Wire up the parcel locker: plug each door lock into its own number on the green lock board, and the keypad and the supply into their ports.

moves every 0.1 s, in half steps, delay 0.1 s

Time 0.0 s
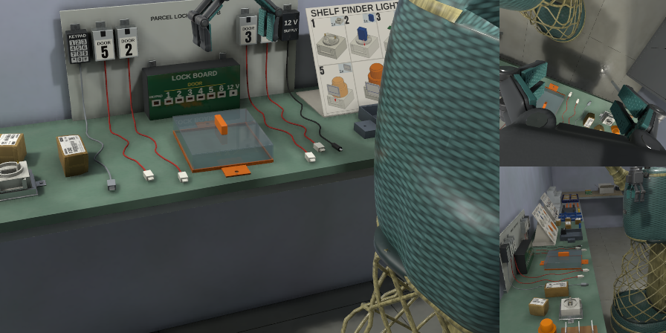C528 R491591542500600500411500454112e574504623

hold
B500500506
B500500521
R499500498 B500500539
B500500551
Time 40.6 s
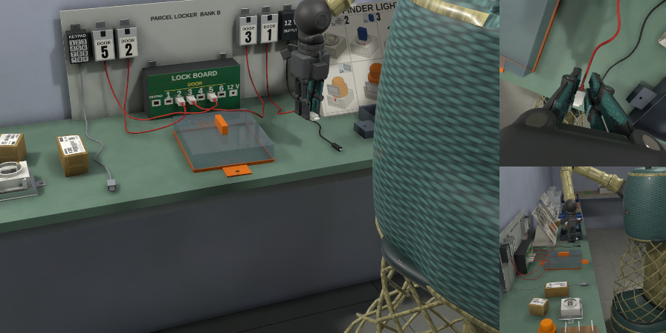C528 R530664653500600500576500565017e625543687

R414478520500406500500
R412492521501406502500
R412498521501406502500
R414500520501406502500
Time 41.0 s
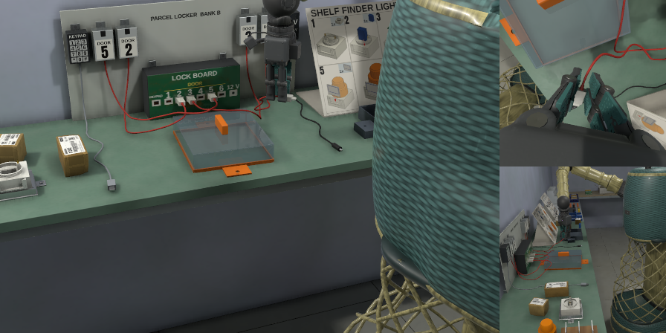C528 R511660658500600500516500599017e612548688

R414500520501406502500
R414500520501406502500
R413502523501408502500
R414500520501408502500
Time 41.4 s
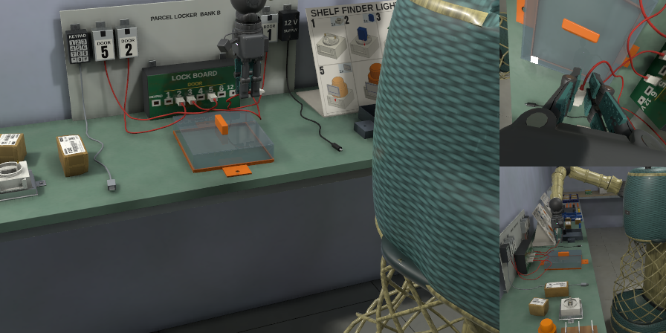C528 R492660663500600500448500585017e599556688

R415500519501408502500
R416500521503410500500
R416502521501410502500
R416500521501410502500
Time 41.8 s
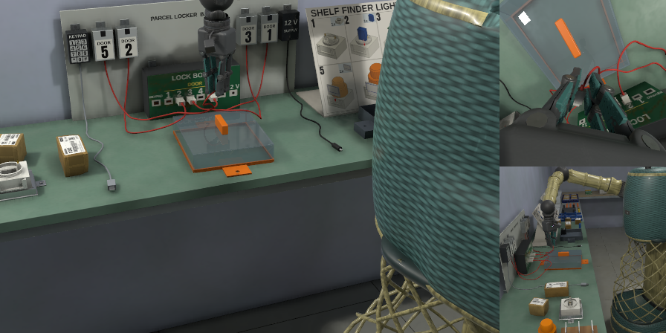C528 R476660667500600500408500540017e588563687

R413512526501414502500
R406532533501424502500
R414556537501444502500
R441570535503472500500
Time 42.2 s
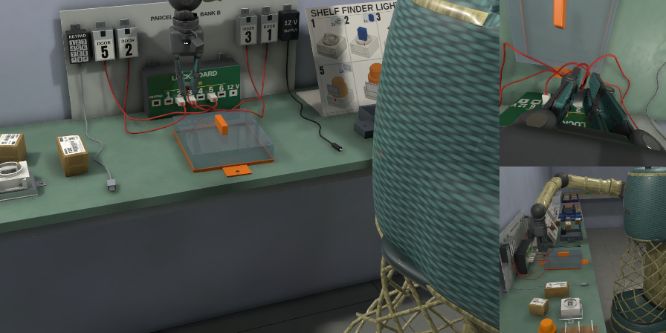C528 R454664674501600499404500472017e568577681

R471566525504492502500
R490546517
R498526511
R500512503
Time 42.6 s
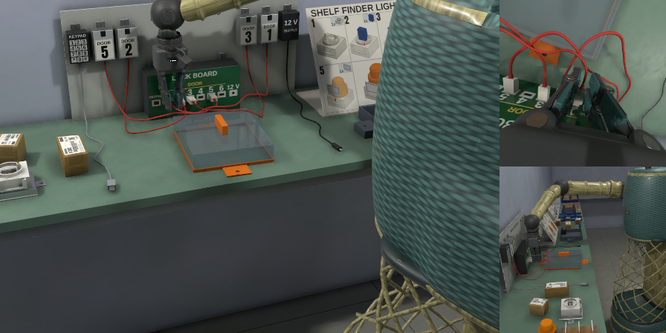C528 R448676679500600500406500465017e563584680

R500504500
hold
hold
R500504503
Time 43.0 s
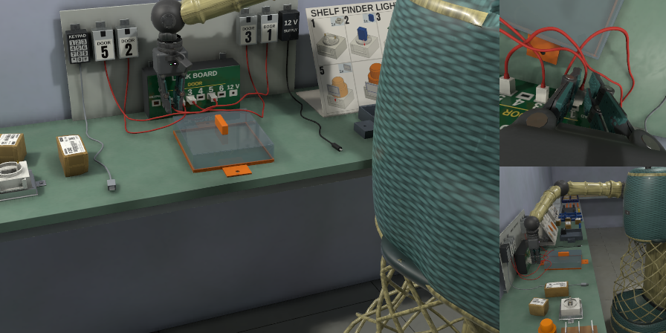C528 R448677680500600500406500465017e563585680

R499506506
R500504507
R503500508
R502500506
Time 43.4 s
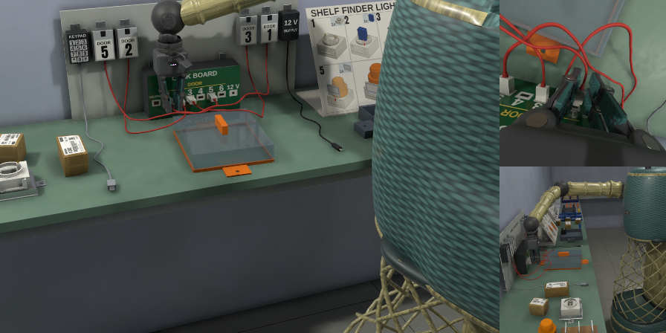C528 R448678681500600500406500465017e563585680

R501500504
R499500508
R497498512
R495498513500500500500
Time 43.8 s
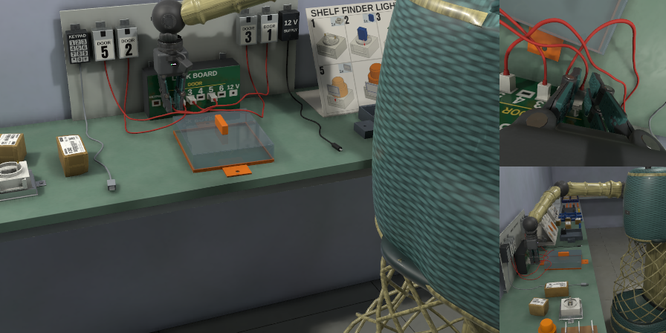C528 R448678682500600500406500465017e563586680

R494500516
R494500519
R494500522
R494500522
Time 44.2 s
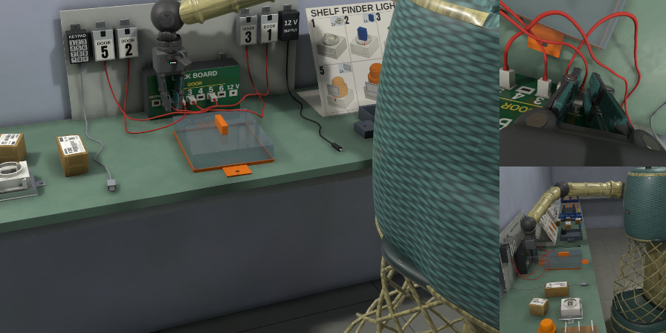C528 R447678684501600499406500465017e563587679

R491500526
hold
hold
R496500515
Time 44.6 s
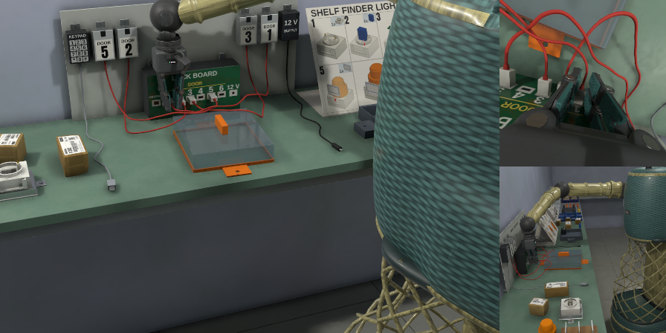C528 R447678684502600498406501465017e562588679

R499500506
R500500503
hold
hold
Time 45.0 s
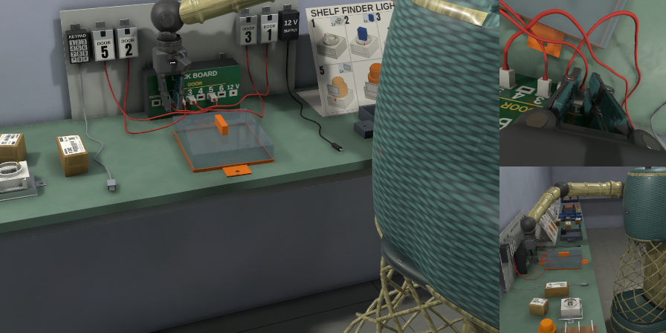C528 R447678684500600499406500465017e563587679

R500500500500500500500
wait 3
R500500500500500500510
R500500500500500500503
R500494500
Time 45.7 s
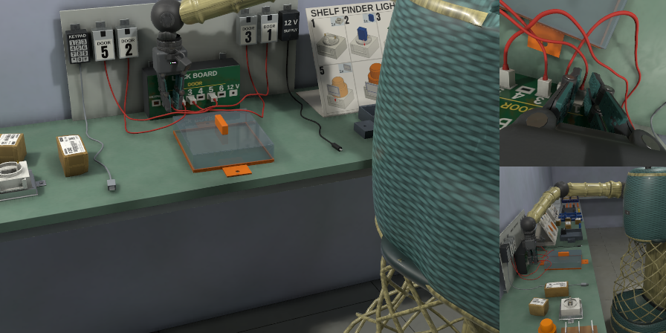C528 R447678684500600499406500465023e563587679

R503478500503500500500
R501454494503502500500
R497424475501508502500
R491418453500522500516e495436486
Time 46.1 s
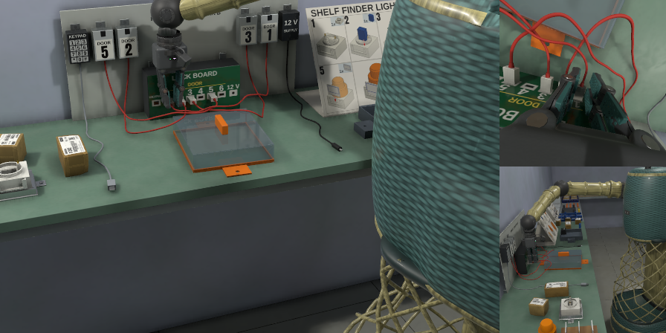C528 R447672683500600500406500466020e564581679

R481440435499552498500e479436474
R474466423499576498500
R474486423500586500500
R476496429500590500500
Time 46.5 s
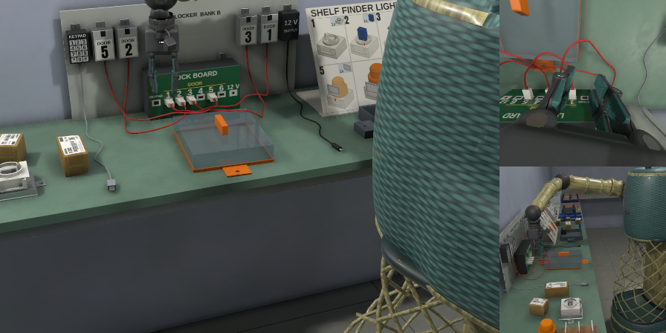C528 R443660671500600500400500501036e560571675

R475498431497592500500
R475500431497592500500
R475502431500592500500
R476498429500592500500
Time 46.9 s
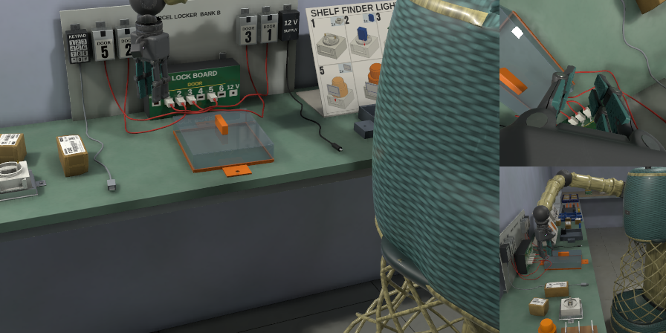C528 R438660655500600500424500565036e552566668

R475498427500594500500
R475500427500594500500e461468449
R475500427500594500500e462466446
R475500427498596501500e462470446
